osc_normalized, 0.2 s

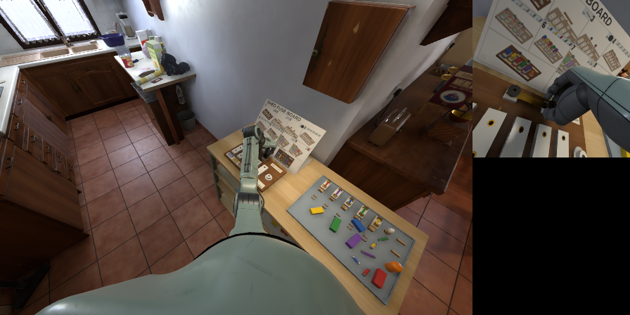R 778 66 886, 0 0 -100, 73 -68 0, 22, tips 18 37 148, 31 76 149, 7 81 151, -14 51 68. Base. Camera 104 23 1614, 62 21 -76, 32 -95 0

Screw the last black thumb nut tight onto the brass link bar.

[-0.131, -0.152, -0.005, 0.000, 0.000, 0.000, 0.57, 0.004, -0.016, -0.002, 0.000, 0.004, 0.000, -0.001, 0.020, -0.005, 0.000, 0.000, 0.000, 0.000, 0.000, 0.000]
